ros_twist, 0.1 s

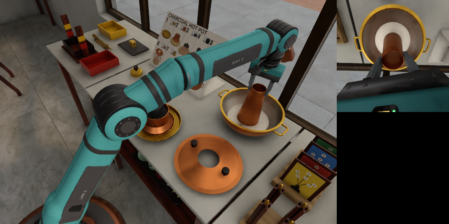R 898 -287 981, 0 0 -100, -14 99 0, 56. Camera 176 -476 1545, 51 47 -72, 68 -74 -1

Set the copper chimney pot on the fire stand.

twist: {linear: {x: -0.094, y: 0.107, z: 0.100}, angular: {x: 0.00, y: 0.00, z: 0.00}}
gripper: {position: 0.042}
